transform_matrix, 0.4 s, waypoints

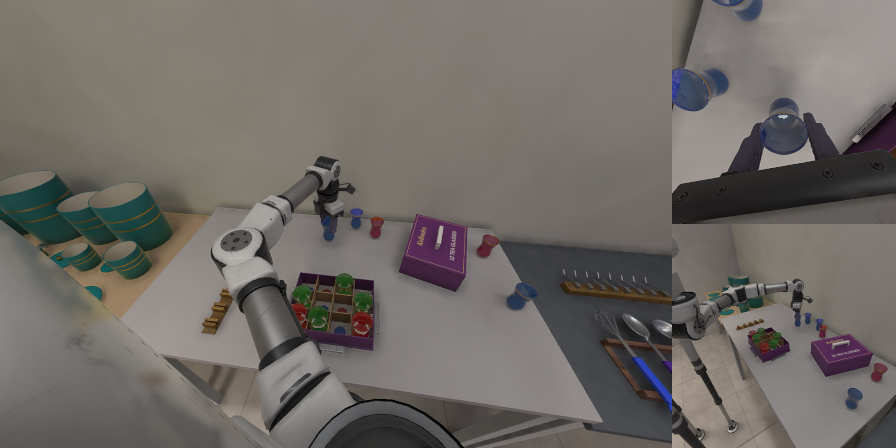R 762 360 100, 0 1 -100, -39 -92 -1, 49. Base. Camera 244 41 633, 66 37 -65, 49 -87 0
matrix: 0.919 -0.394 0.004 0.762 -0.394 -0.919 0.006 0.360 0.001 -0.007 -1.000 0.100; gripper: 0.049
base: 0.000 0.000 0.000

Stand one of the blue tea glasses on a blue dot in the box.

matrix: 0.919 -0.393 0.003 0.634 -0.393 -0.919 0.003 0.296 0.001 -0.004 -1.000 0.164; gripper: 0.043
